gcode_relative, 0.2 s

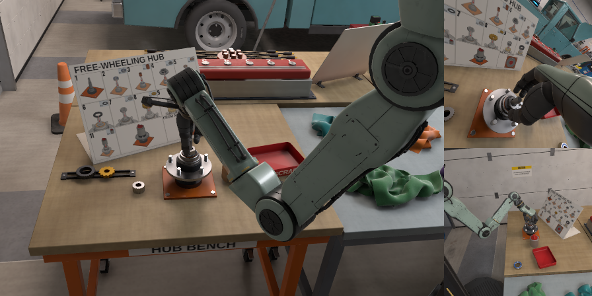R 626 -61 140, 0 0 -100, 58 -81 0, 43, tips 19 25 149, 30 87 150, 8 87 150, -13 48 80. Camera -103 557 774, 58 -59 -56, -68 -73 7

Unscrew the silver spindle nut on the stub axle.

G91 G1 X-0.1 Y-0.4 Z-9.6 A0.2 B0.0 C-0.4 S34.2
M100 (thumb) 0.0 2.4 0.0
M100 (index) 0.0 -2.0 0.0
M100 (middle) 0.0 -3.2 0.0
